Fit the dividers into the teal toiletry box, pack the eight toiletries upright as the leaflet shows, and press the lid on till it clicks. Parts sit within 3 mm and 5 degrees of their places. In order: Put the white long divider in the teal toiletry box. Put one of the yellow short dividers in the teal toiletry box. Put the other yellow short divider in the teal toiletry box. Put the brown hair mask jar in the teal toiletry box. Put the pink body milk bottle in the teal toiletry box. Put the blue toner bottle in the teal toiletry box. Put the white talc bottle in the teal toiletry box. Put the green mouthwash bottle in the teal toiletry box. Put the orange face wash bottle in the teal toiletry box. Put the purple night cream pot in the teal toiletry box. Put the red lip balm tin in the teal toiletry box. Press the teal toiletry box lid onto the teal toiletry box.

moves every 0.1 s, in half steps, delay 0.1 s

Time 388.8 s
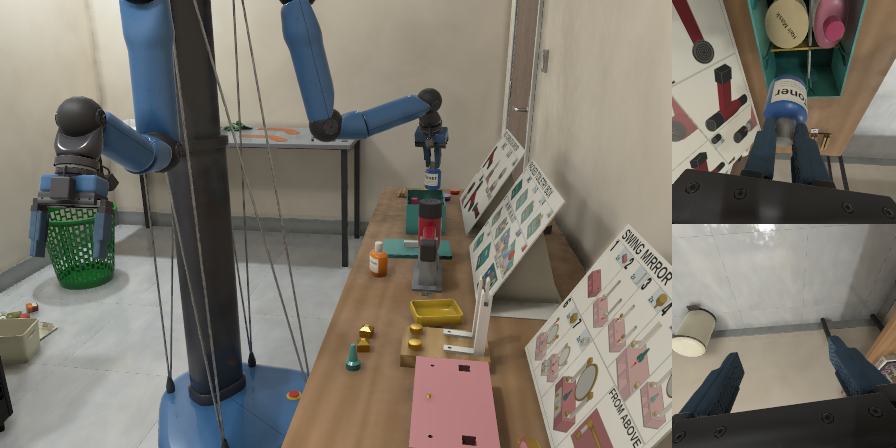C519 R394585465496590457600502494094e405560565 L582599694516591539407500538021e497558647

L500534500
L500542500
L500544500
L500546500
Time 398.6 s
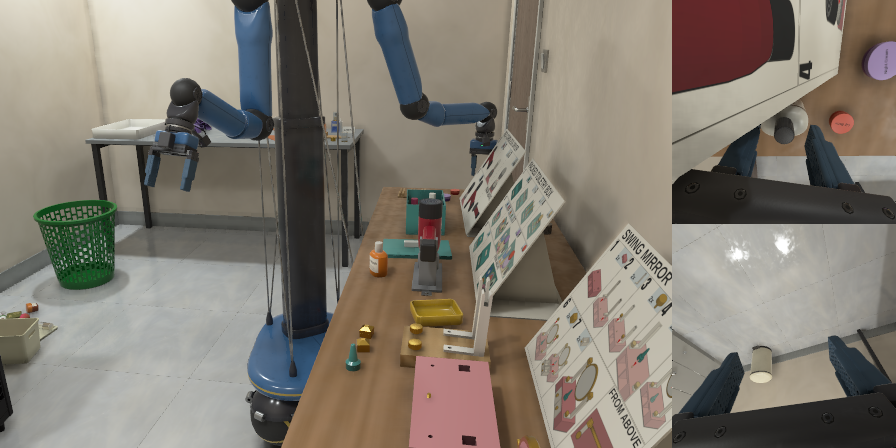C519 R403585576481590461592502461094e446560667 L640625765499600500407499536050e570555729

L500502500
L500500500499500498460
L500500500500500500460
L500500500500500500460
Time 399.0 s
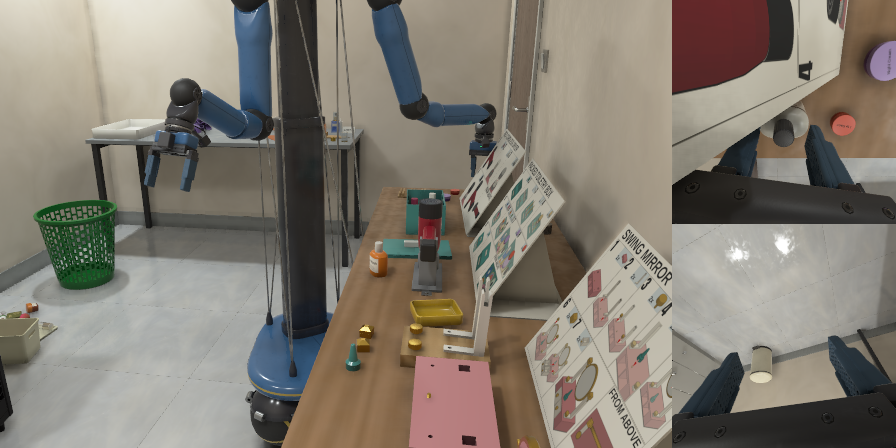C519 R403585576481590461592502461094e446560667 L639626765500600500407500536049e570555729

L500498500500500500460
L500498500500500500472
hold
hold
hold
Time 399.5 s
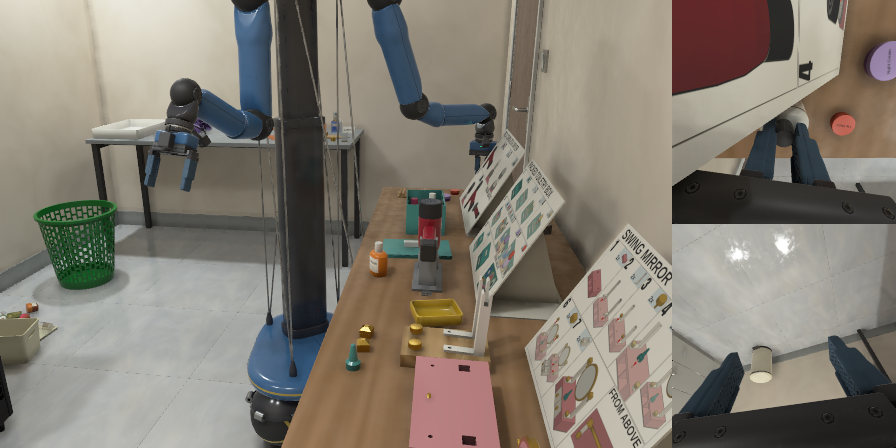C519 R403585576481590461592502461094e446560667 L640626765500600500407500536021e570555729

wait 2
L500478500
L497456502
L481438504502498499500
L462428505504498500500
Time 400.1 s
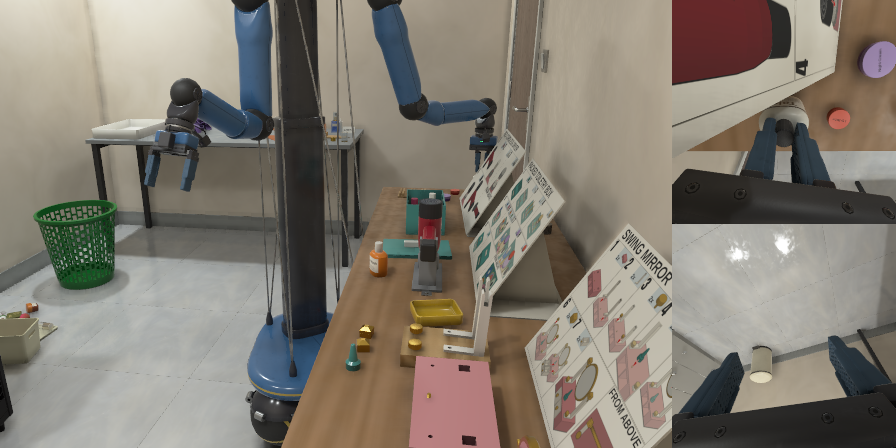C519 R403585576481590461592502461094e446560667 L639620766500600500406500535021e569555729

L441426497507498501500
L427430481509498500500
L428440458509498500500
L437452437506498499500
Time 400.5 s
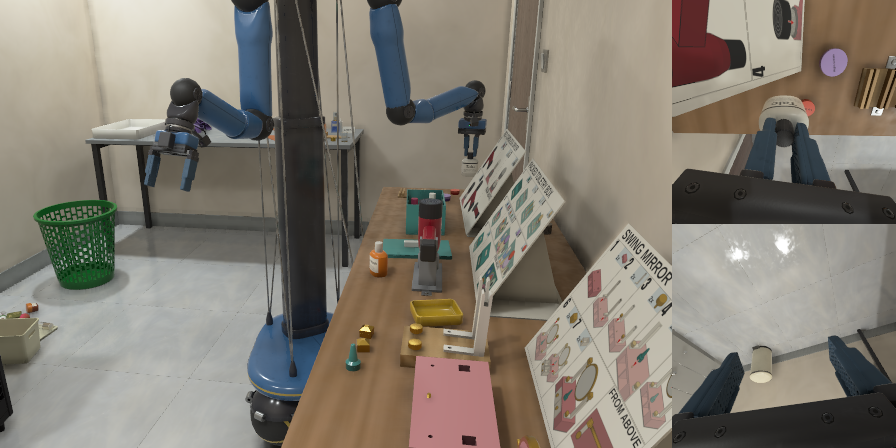C519 R403585577481590461592502461094e446560667 L626604763501600506406499534021e558558723

L455466415
L469478400499500498500
L481486393
L487492391496498497500
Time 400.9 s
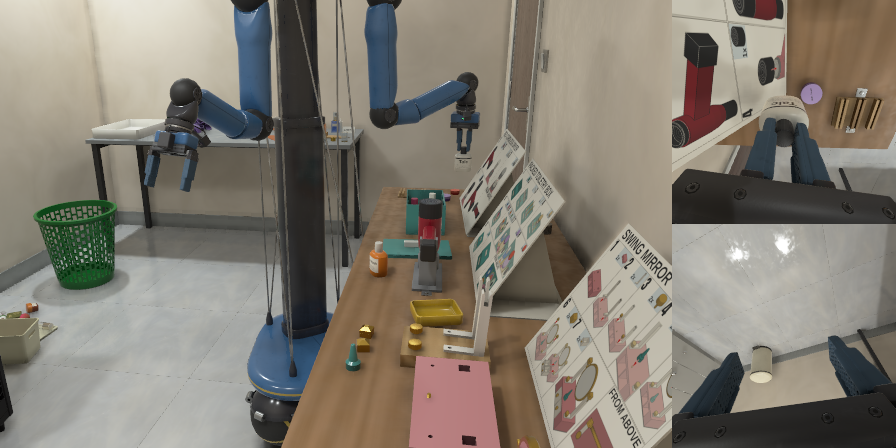C519 R402585576481590461592502461094e446560667 L617597744503600508406500533021e544560715

L489494391495498498500
L491494390494500501500
L488496390495500503500
L486500389494500501500
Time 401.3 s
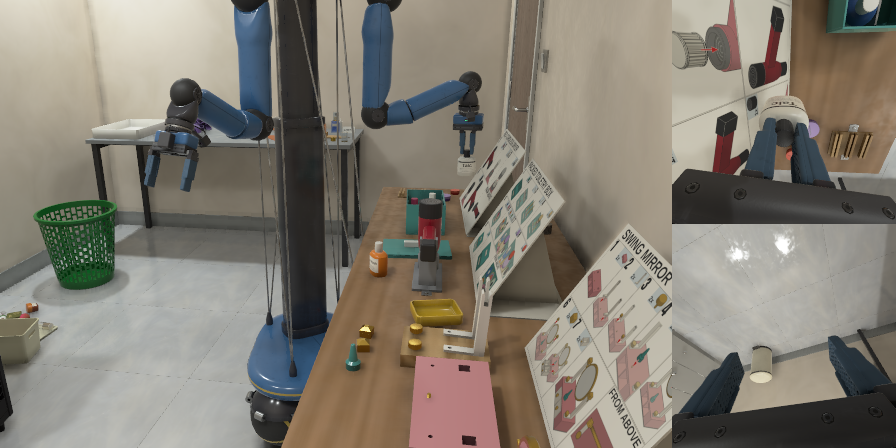C519 R402585576481590461592502461094e446560667 L615595720503600506405501533021e537560714

L481502389494500501500
L474500393494500501500
L463500397
L451500401496498500500
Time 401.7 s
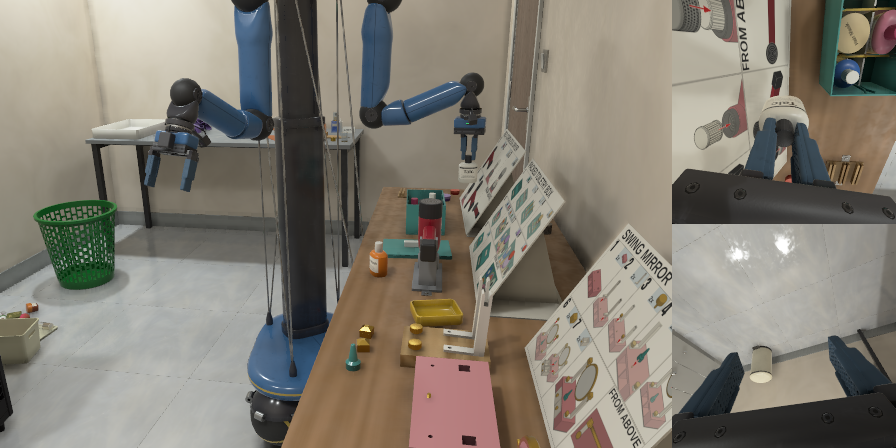C519 R403585576481590461592502461094e446560667 L610595697503600503405501533021e535560717

L441496407493498499500
L430494413493500499500
L421496421494500501500
L416496428495500503500
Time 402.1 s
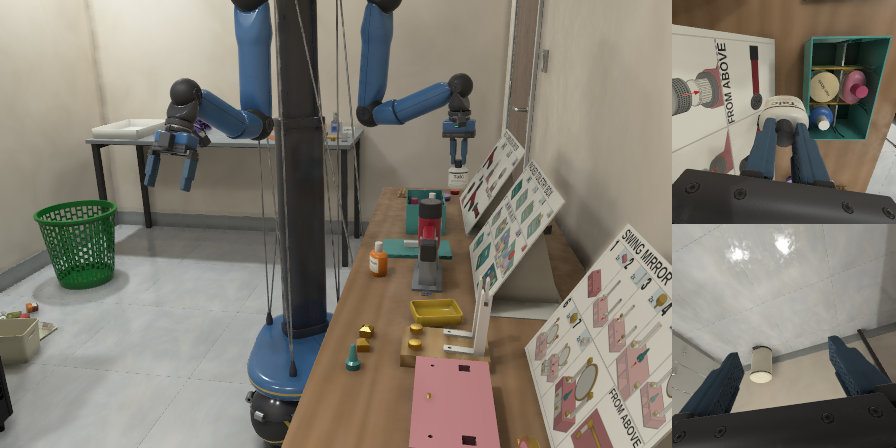C519 R403585576481590461592502461094e446560667 L596594677504600500405503532021e533559721

L418500436497500504500
L428506446501500506500
L453520465501500506500
L476530481500500504500
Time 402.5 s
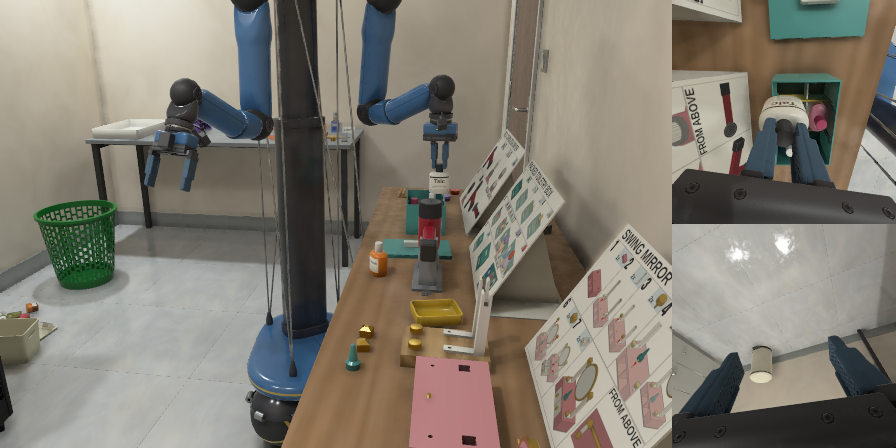C519 R402585576481590461592502461094e446560667 L580595664501600500405501532021e534559726

L490522494
L497506499501500502500
hold
hold
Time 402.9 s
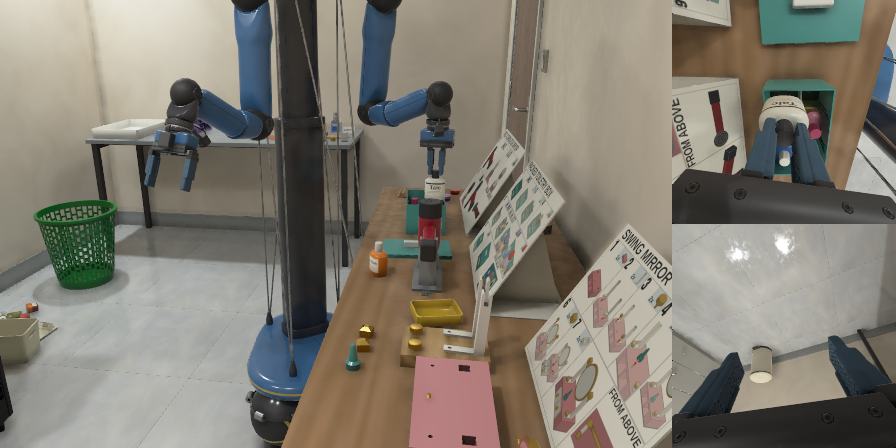C519 R403585576481590461592502461094e446560667 L578599663499600500405499532021e534559727

L497518499
L497536499501500497500
L498542501
L498544501
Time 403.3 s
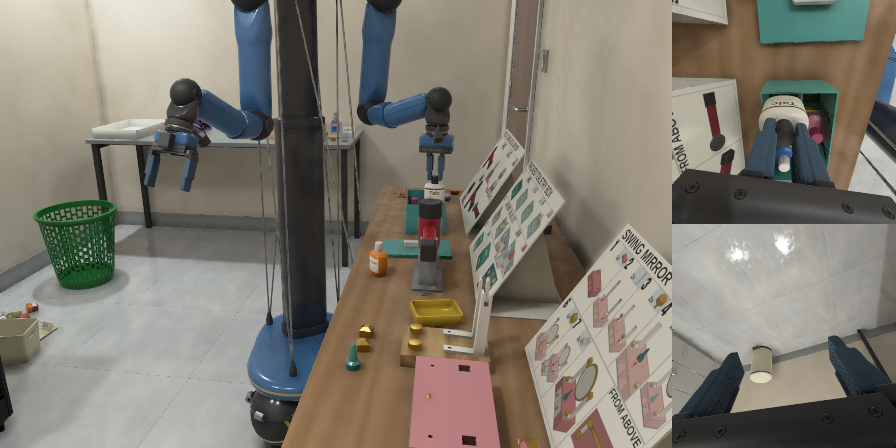C519 R403585576481590461592502461094e446560667 L578604663500600501405500532021e534559727

L498546501
L500546500
L500544500
L500544500
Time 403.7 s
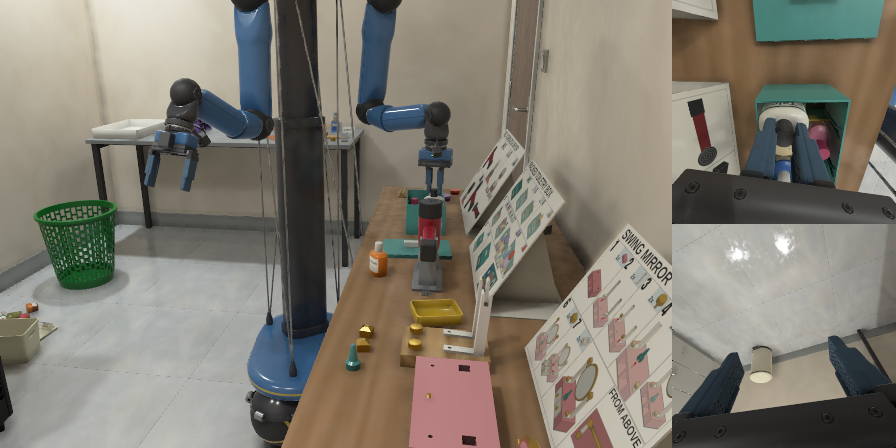C519 R402585576481590461592502461094e446560667 L578614663500600501405500532021e533558729

L500542500
L500538500
L500530500
L500520500
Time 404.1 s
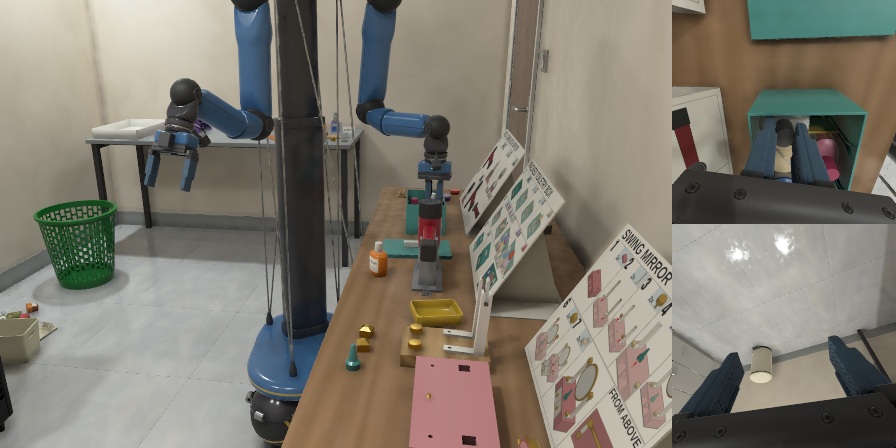C519 R403585576481590461592502461094e446560667 L578623663500600501405500532021e533558729

L500508500
hold
hold
L499502503500500500510
L501502502500500500507
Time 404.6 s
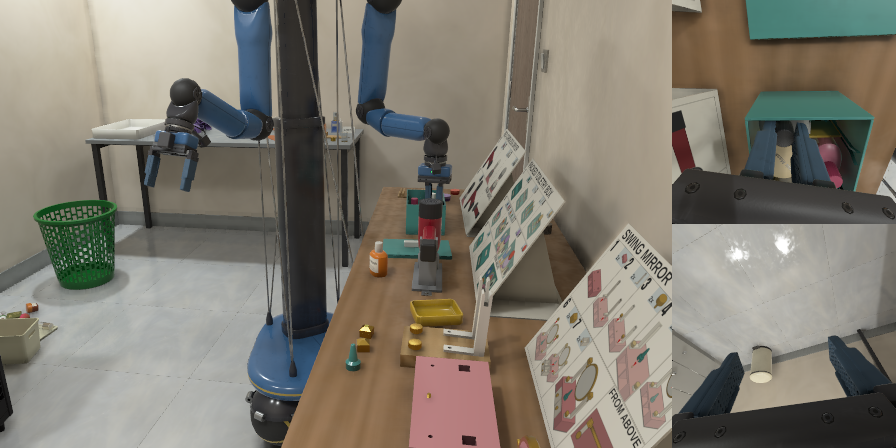C519 R402585576481590461592502461094e446560667 L578625663500600500405500532021e533558729

hold
hold
hold
hold
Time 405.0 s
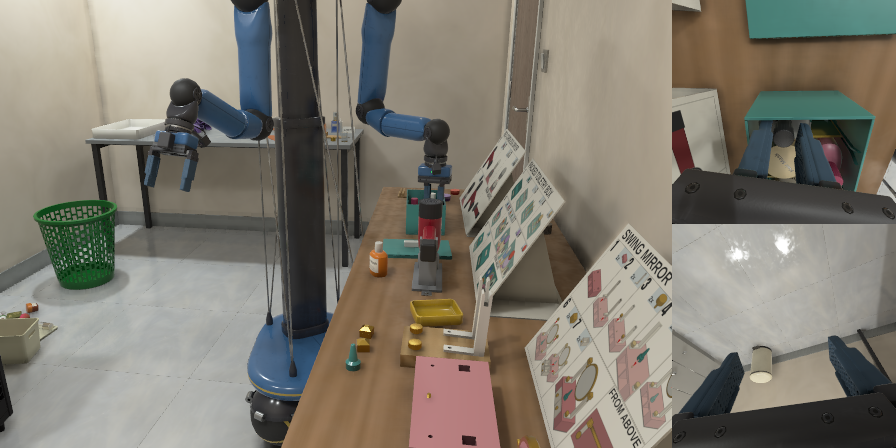C519 R403585576481590461592502461094e446560667 L578625663500600500405500532028e533558729

hold
hold
L498478501
L500454500500500500520
L503438501
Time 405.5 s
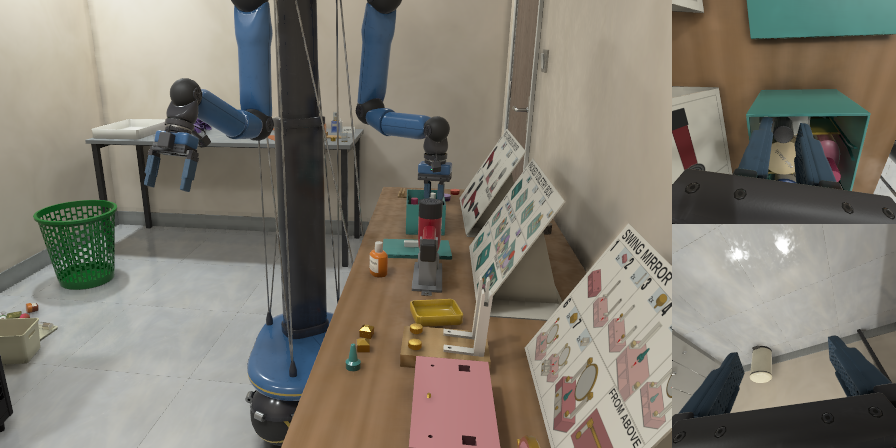C519 R403585576481590461592502461094e446560667 L578622663500600500405500532028e533558729

L512432505499502498500
L537428513497506495500
L564428524497512490500
L579432531497516486500
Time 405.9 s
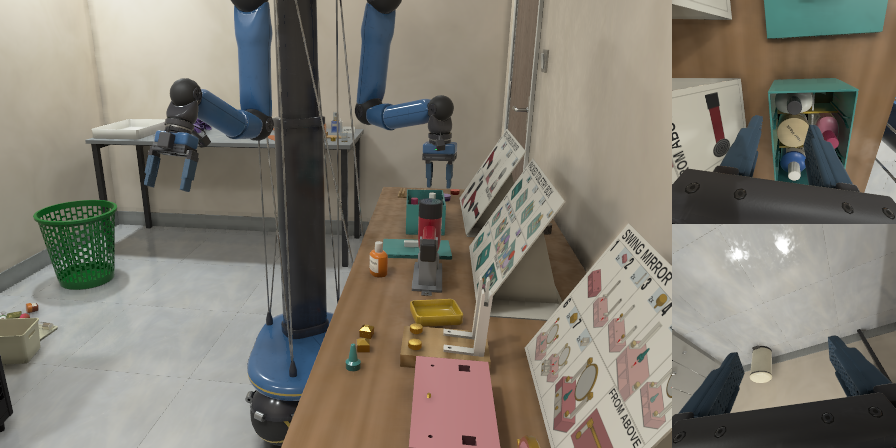C519 R402585576481590461592502461094e446560667 L584607665503600498406504535048e532558728

L586438534497516483500
L590440534498516485500
L593442535498518485500
L593442535500518484500
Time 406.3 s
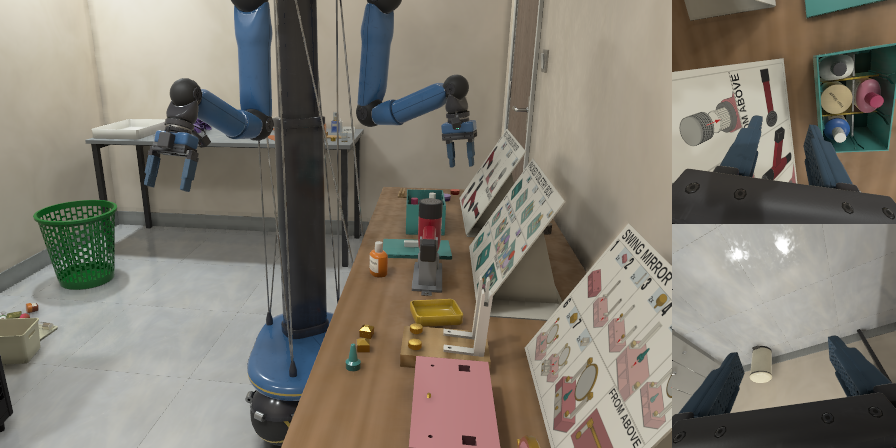C519 R402585576482590461592502461094e446560667 L605591673515599494414516548048e534559721

L591444536501518486500
L594446537502518487500
L594448537504518486500
L596450536505516488500
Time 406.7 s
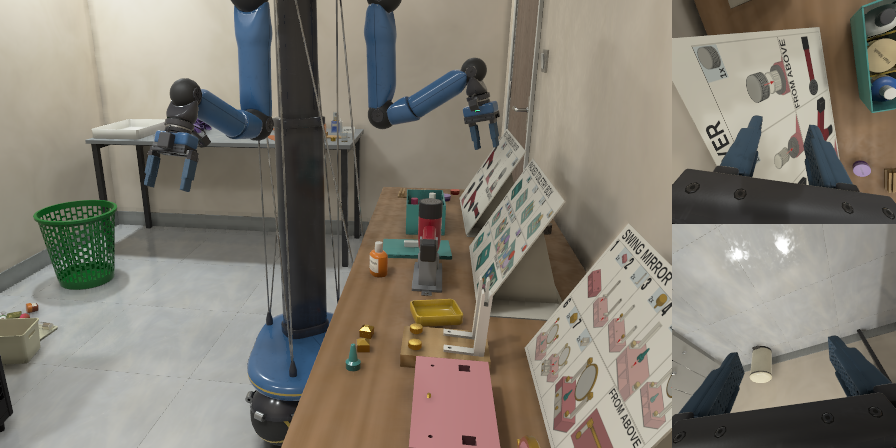C519 R402585576482590461592502461094e446560667 L622581680523597492422523558048e542560715

L596454536506516490500
L597462537508518493500
L599470538509518495500
L599486541509518500500
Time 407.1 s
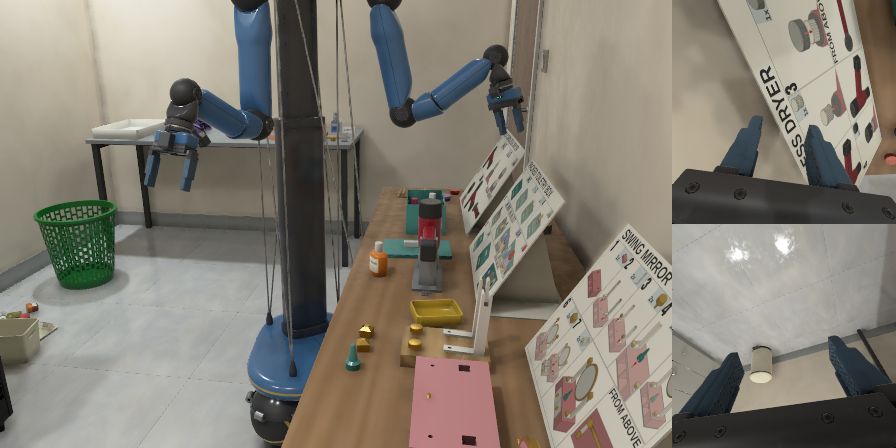C519 R402585576482590461592502461094e446560667 L646571690528596493433524570048e564557709

L593504544508520507500
L582532548509520511500
L565560551510518513500
L548580549508518514500
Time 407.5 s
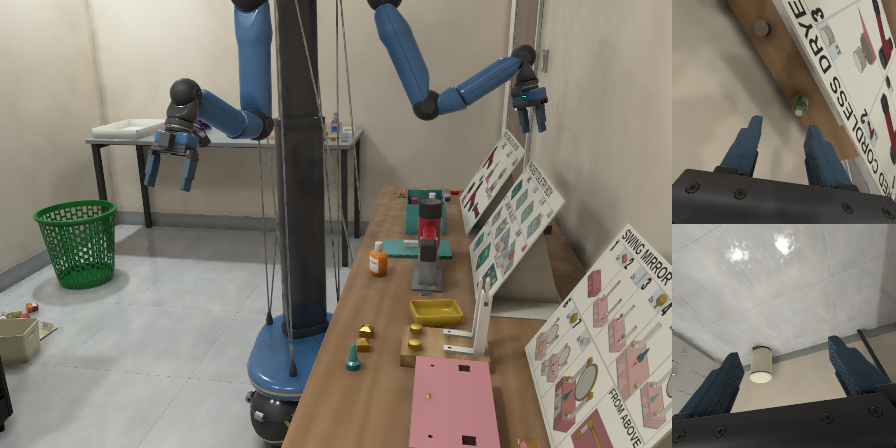C519 R403585576482590461592502461094e446560667 L665577700519598496443515581048e580552711

L535590547504516516500
L529596543505514518500
L526598538505514518500
L527594531503512514500
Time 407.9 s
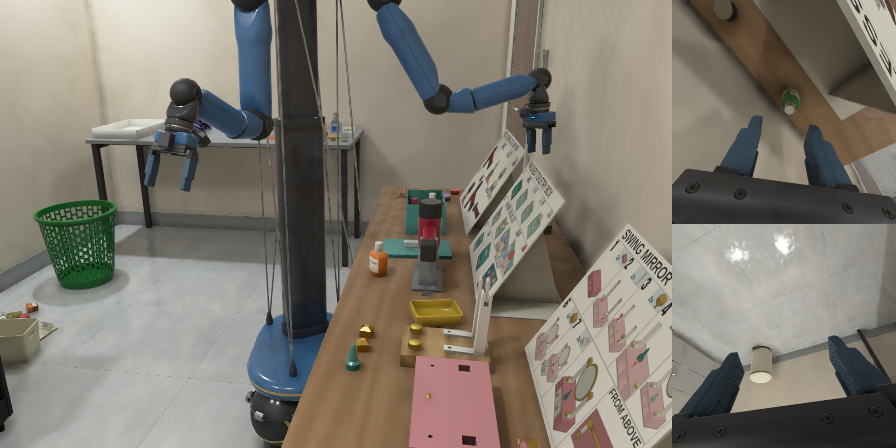C519 R402585576482590461592502461094e446560667 L672598710505600498451504587048e589547713

L524588523503510510500
L516572512503506505500
L506552503
L502528499
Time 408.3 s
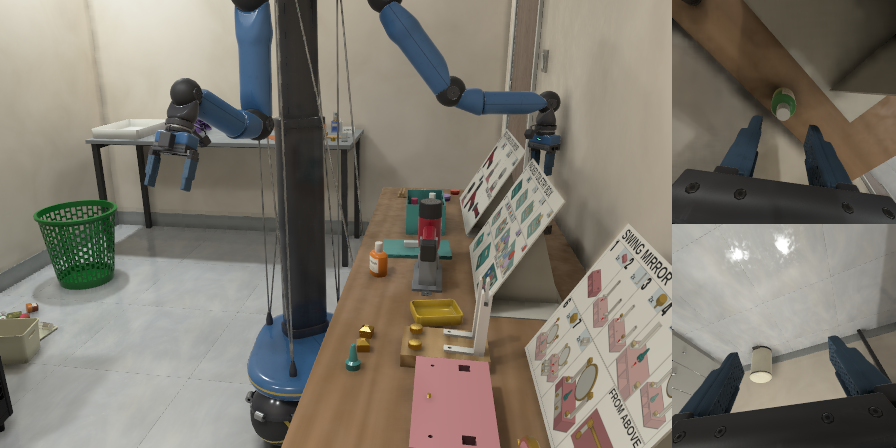C519 R403585576481590461592502461094e446560667 L676612713500600499456500590048e596542714

hold
L497500499500500500500
L498500501
hold
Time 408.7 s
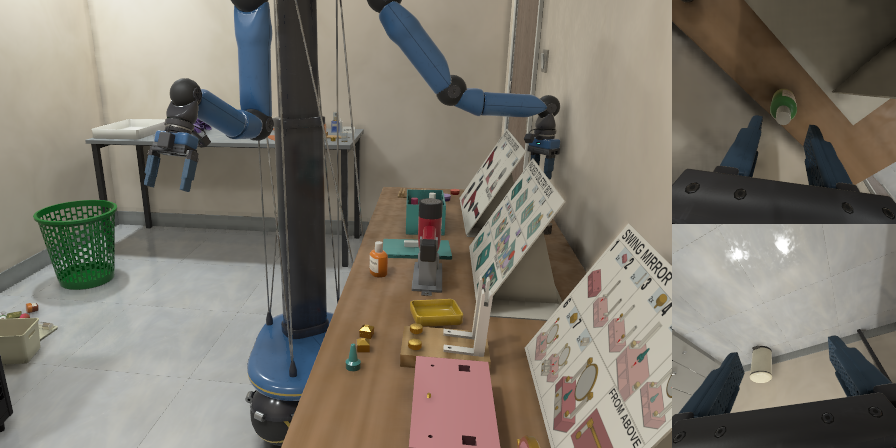C519 R402585576481590461592502461094e446560667 L676615713500600500456500590048e597542714

L500504500
L499518498
L499532498
L499536498502500499500
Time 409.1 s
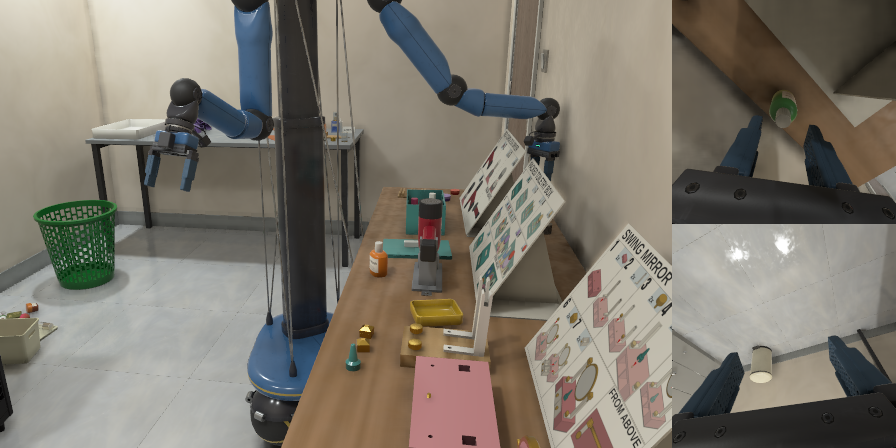C519 R403585576481590461592502461094e446560667 L676618713500600500456500590048e598541714

L500536500
L500530500
L500522500
L500510500
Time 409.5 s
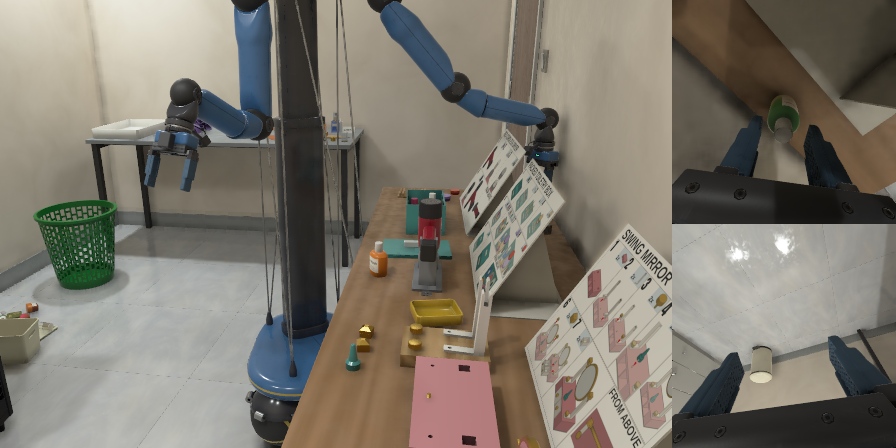C519 R403585576481590461592502461094e446560667 L676625713500600500455500590048e601539714

hold
hold
L500500500500500500460
L500500500500500500460
L500500500500500500460
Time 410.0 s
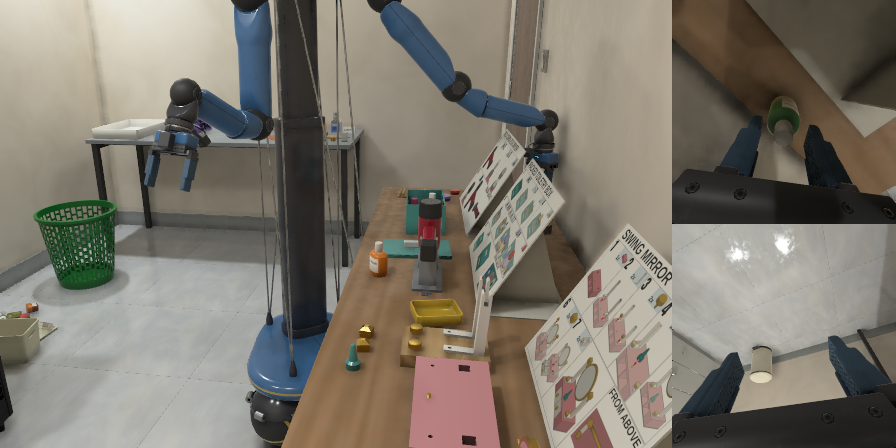C519 R402585576481590461592502461094e446560667 L676626713500600500456500590048e601539714

hold
L500498500500500500461
L500498500
hold
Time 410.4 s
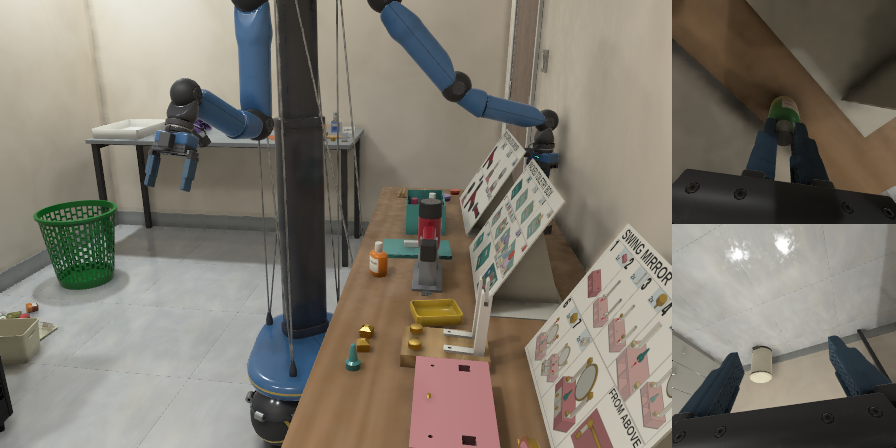C519 R403585576481590461592502461094e446560667 L676626712500600500456500590019e601539714

hold
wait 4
L501478497
L500454496
L500434484498500497500
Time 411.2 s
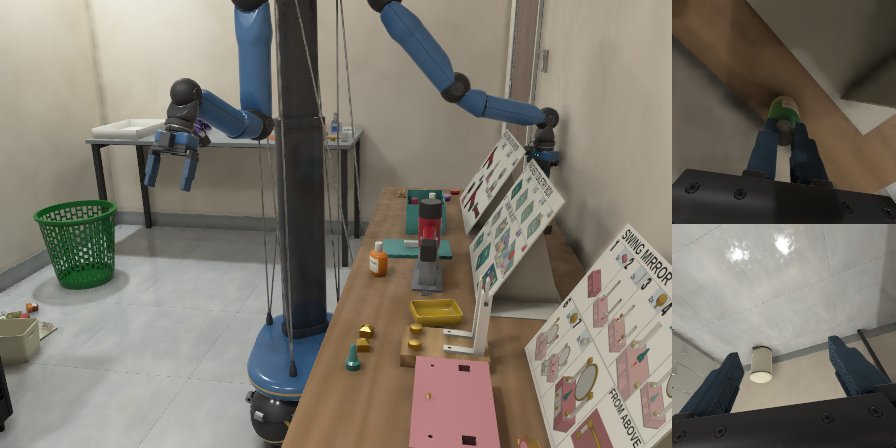C519 R403585576481590461592502461094e446560667 L676621712500600500456500590019e598541714

L496418472494502494500
L488408466494504490500
L478404464495506487500
L468404463496508484500
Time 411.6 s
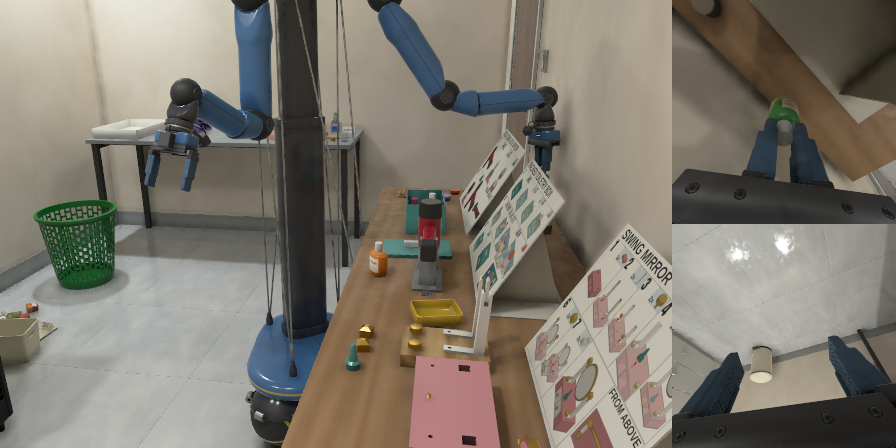C519 R403585576481590461592502461094e446560667 L674604706507600497458506590019e592545713

L462406464495508482500
L457408464495510480500
L454408464495510480500
L452412463495510480500
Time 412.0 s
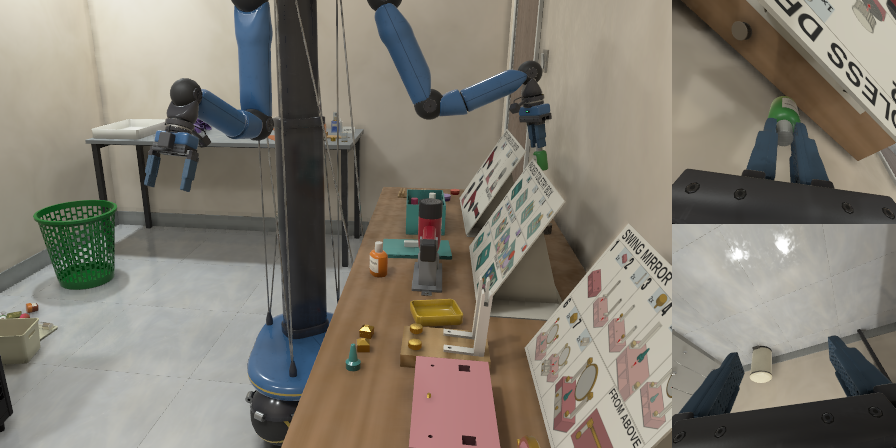C519 R403585576481590461592502461094e446560667 L665583698521597493465514593019e579552711

L448412465497510479500
L444414465499512478500
L439422465499512478500
L429436464499512482500
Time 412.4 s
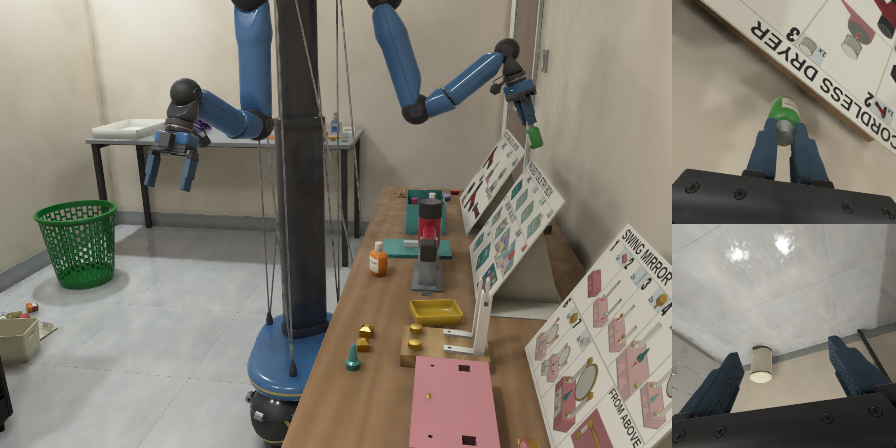C519 R403585576481590461592502461094e446560667 L654564691537592489476521595019e569556710

L417456462501512486500
L408488462503512494500
L404518464505512502500
L404540469508512509500
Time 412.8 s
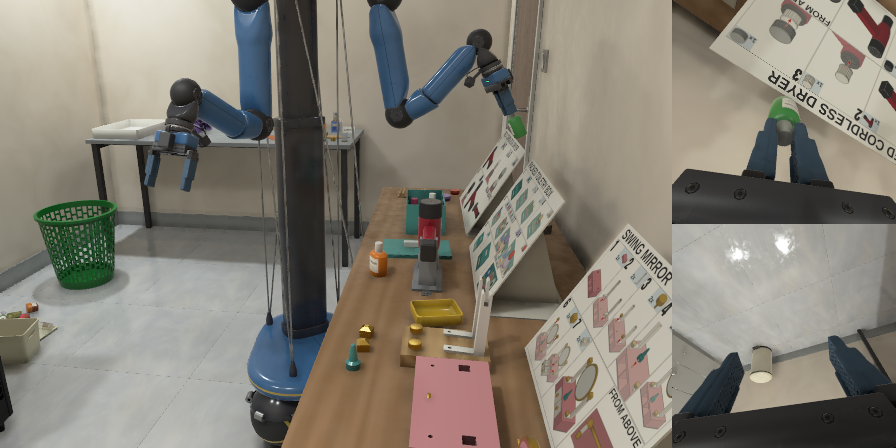C519 R402585576481590461592502461094e446560667 L635558683543589487486521597019e556559710

L406552472510512513500
L407558474511512515500
L406560475510510517500
L407558477508510518500
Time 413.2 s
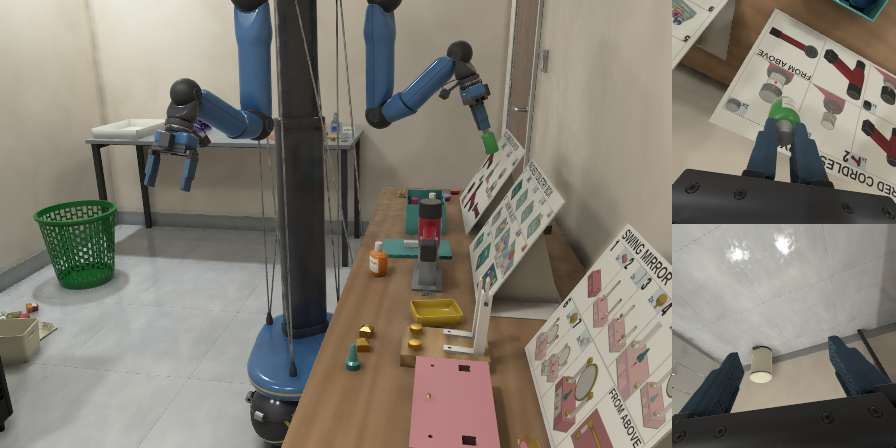C519 R403585576481590461592502461094e446560667 L614569677534594490493512599019e540560716

L405558478508512518500
L405558478508512518500
L405556478508512518500
L405556478506512519500
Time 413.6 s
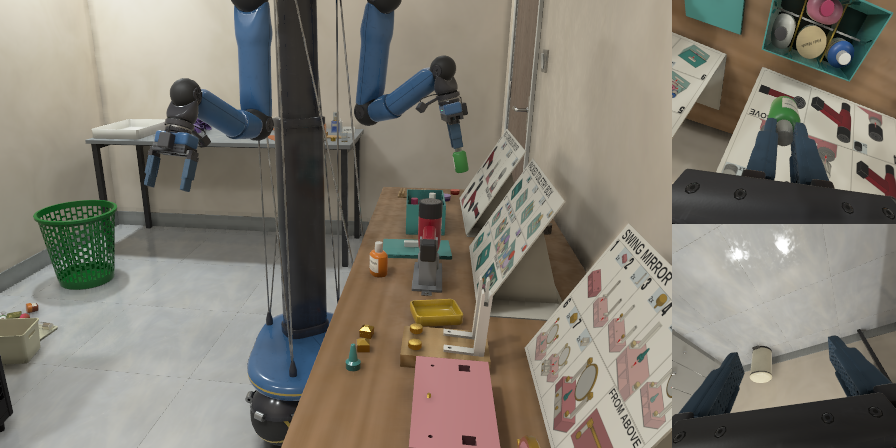C519 R402585576481590461592502461094e446560667 L593582672521598495500505600019e531559726

L405556478506512519500
L409554480506510519500
L416548481505510518500
L434538484503508514500
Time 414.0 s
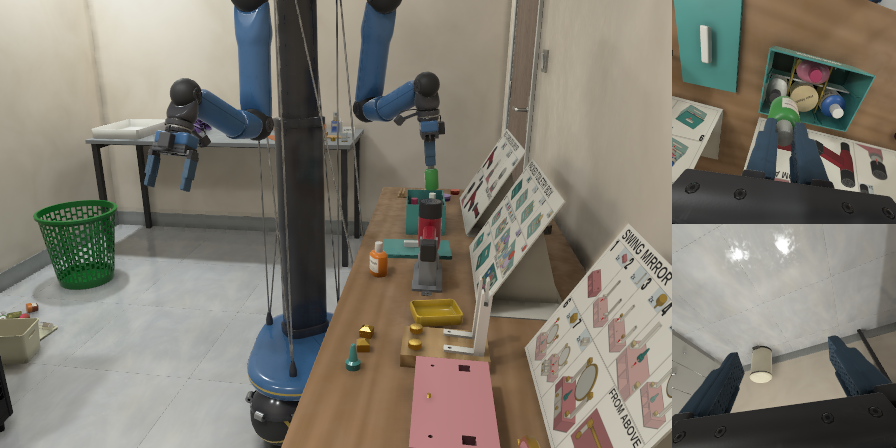C519 R403585576481590461592502461094e446560667 L571595667506600500510500600019e532557736

L452528488502506512500
L474516494
hold
hold
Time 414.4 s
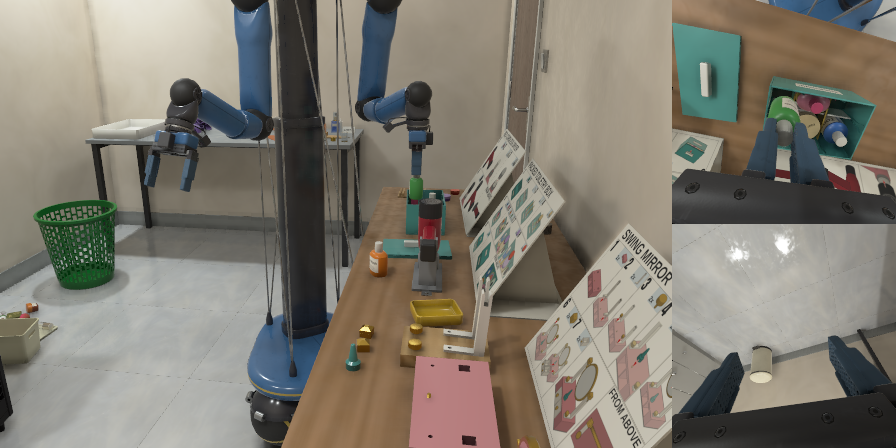C519 R403585576481590461592502461094e446560667 L564599665500600501512499599019e533557737

hold
L496516497
L495534498
L497542499
L500544500
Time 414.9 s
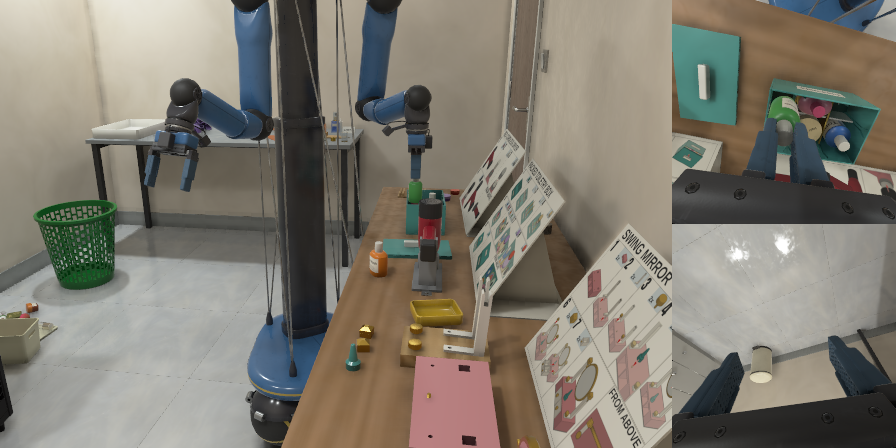C519 R402585576481590461592502461094e446560667 L563602665500600501512499599019e533557738

L500546500
L500546500497500499500
L500544500
L500544500
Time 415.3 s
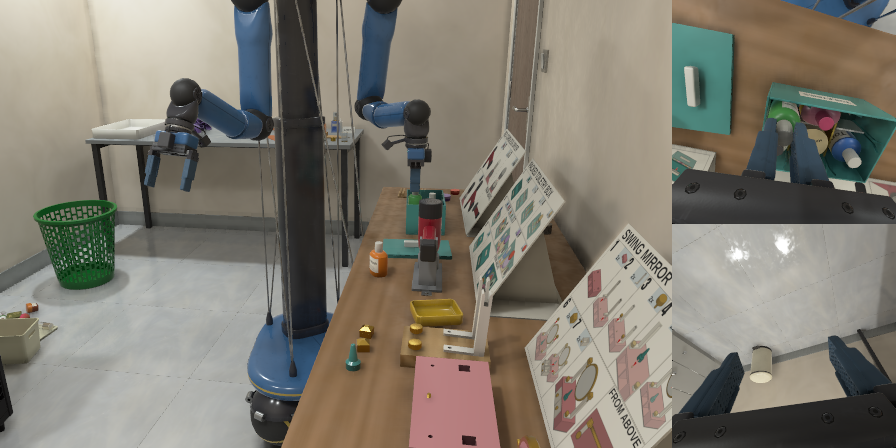C519 R403585576481590461592502461094e446560667 L563614665501600500512500599019e532556739

L500542500
L500538500
L500528500
L500518500
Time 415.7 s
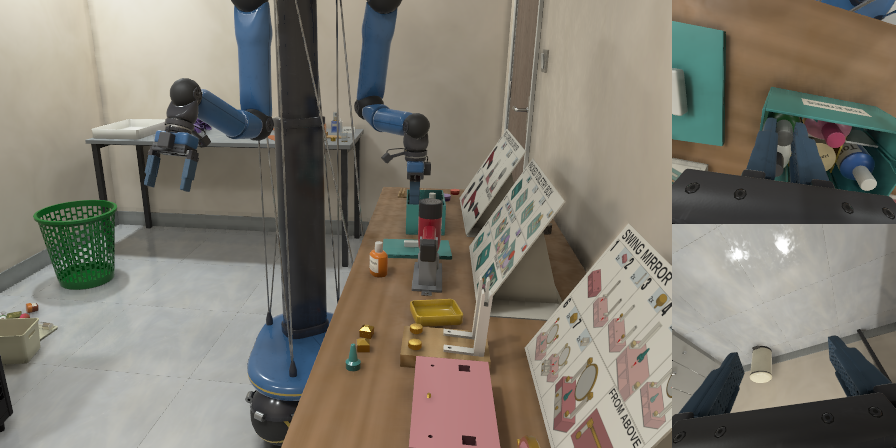C519 R402585576481590461592502461094e446560667 L563622665501600500512500599019e533556739

L500510500
hold
hold
L500502500500500500510
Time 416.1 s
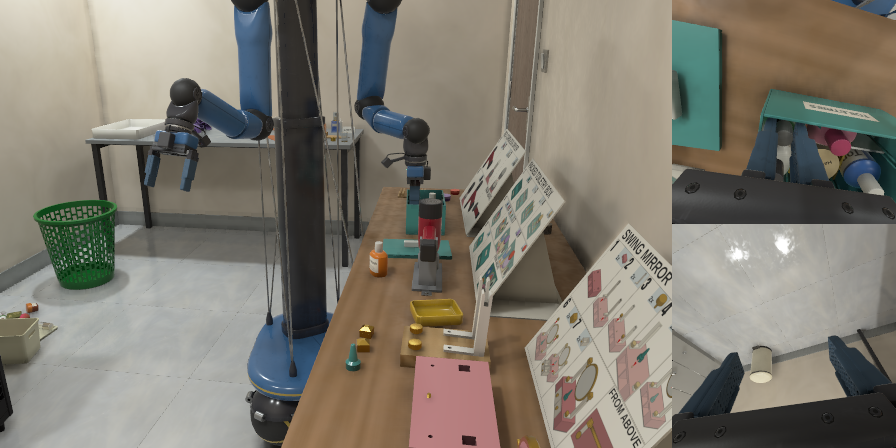C519 R402585576481590461592502461094e446560667 L563625665501600500512500599019e533556738

L500502500500500500505
hold
hold
hold
hold
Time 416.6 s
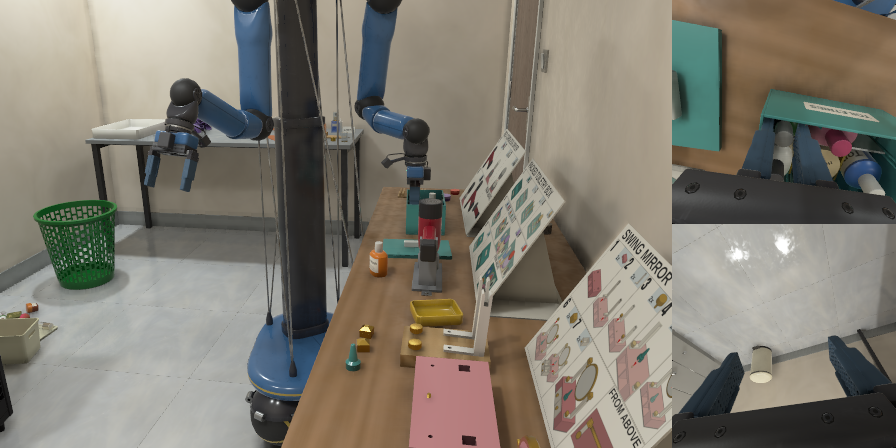C519 R403585576481590461592502461094e446560667 L563625665501600500512500599024e533556738

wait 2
L498480501
L500458500500500500524
L499444498
L497440490500498500500
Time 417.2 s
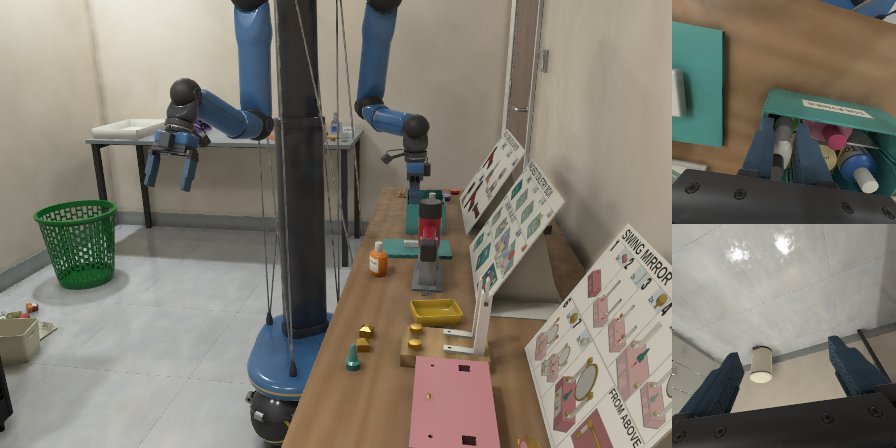C519 R403585576481590461592502461094e446560667 L563621665501600500512500599024e533556739

L486448462498494501500
L472460431494488501500
L464474412491484500500
L463486406491484500500
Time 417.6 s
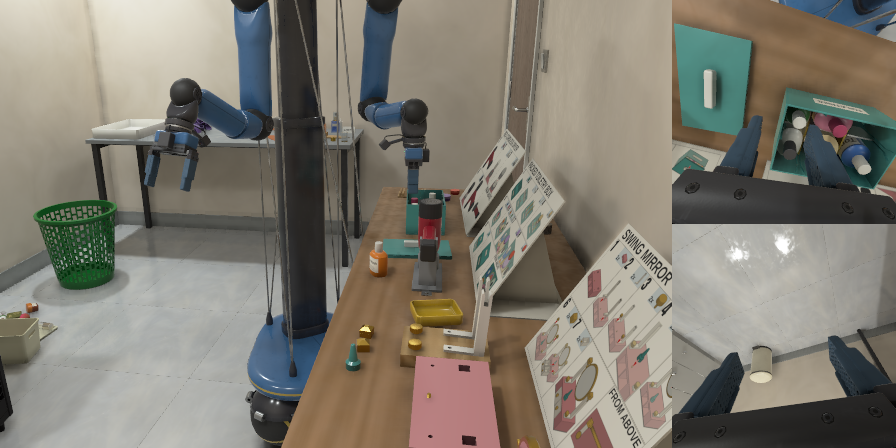C519 R402585577481590461592502461094e446560667 L560609657501600497507503600048e536558735

L462492404492484502500
L461494402492484502500
L460496405495484503500
L460496405497484502500
